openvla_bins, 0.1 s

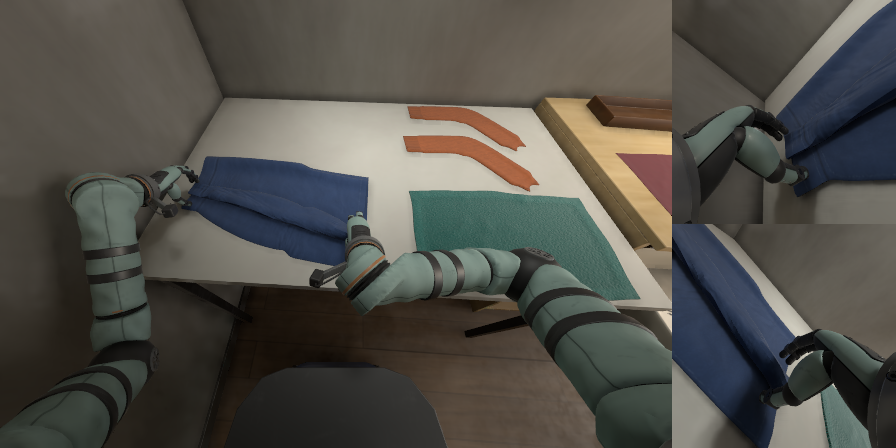R 39 33 501, 1 28 96, 5 -96 28, 51, tips 13 7 105, 18 72 105, 3 71 105. L -372 -85 575, 2 28 96, -5 96 -28, 52, tips 13 -7 104, 18 -71 105, 3 -71 105. Base. Head 0 42. Camera 1233, 0 -54 -84

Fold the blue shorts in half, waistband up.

128 127 128 128 128 127 163 128 127 128 128 129 128 128 129 128 128 127 128 128 128 128 160 128 126 128 128 129 128 128 129 128 128 128 128 128 128
